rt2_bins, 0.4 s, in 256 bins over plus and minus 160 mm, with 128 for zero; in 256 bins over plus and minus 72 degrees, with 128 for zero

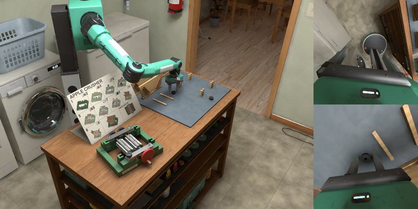R 559 -363 34, -1 0 -100, -99 -17 1, 44. L 353 279 429, -1 0 -100, 0 -100 0, 110. Base. Camera 69 -2018 1138, 18 80 -58, 98 -22 0

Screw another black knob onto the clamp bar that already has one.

0 128 128 128 128 127 128 214 128 128 128 128 128 128 0 128 128 128
